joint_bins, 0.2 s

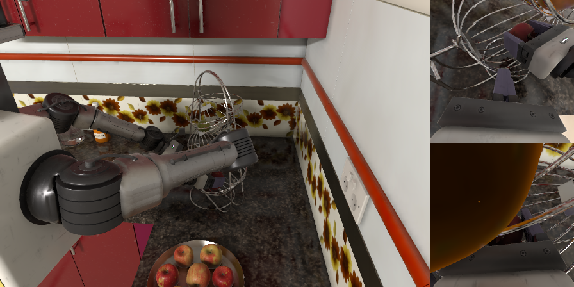R joints 79 30 -124 94 18 -94 135, 587 -278 99, 67 -63 -39, -68 -73 0, 69. L joints 82 -3 -126 52 1 26 88, 612 -155 115, 8 -81 -59, -100 -10 0, 0. Torso joints 511. Base. Camera -262 -546 796, 81 26 -53, 29 -96 -1

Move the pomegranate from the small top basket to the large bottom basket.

126 128 130 122 129 134 125 182 128 128 128 128 128 128 128 3 128 128 128 128
